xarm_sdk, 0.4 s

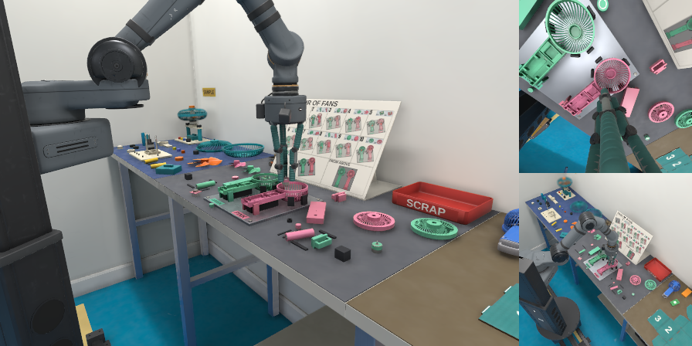R 365 -413 85, -1 0 -100, 88 -48 -1, 17. Base. Camera -408 -688 319, 88 40 -26, 40 -91 -3
arm.set_servo_cartesian([365.0, -412.5, 85.5, -179.3, 0.3, 61.6])
arm.set_gripper_position(113)
base.move(0.0, 0.0, 0.0)

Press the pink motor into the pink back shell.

arm.set_servo_cartesian([403.2, -415.6, 57.1, -180.0, 0.2, 60.7])
arm.set_gripper_position(51)
